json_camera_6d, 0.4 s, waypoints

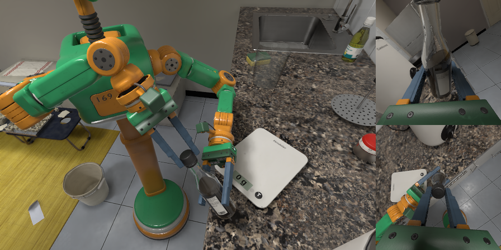R -3 62 412, 52 74 43, -78 61 -12, 30. L 58 171 461, -20 80 -57, -79 21 57, 50. Camera 1597, -5 -68 -73
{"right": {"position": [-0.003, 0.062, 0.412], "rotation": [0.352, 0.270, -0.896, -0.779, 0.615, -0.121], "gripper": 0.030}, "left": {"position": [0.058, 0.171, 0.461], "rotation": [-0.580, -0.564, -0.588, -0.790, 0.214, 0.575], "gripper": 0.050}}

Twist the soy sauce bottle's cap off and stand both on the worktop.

{"right": {"position": [-0.003, 0.063, 0.412], "rotation": [0.826, -0.294, -0.481, -0.237, 0.594, -0.769], "gripper": 0.000}, "left": {"position": [0.059, 0.170, 0.461], "rotation": [-0.578, -0.559, -0.594, -0.792, 0.208, 0.574], "gripper": 0.040}}
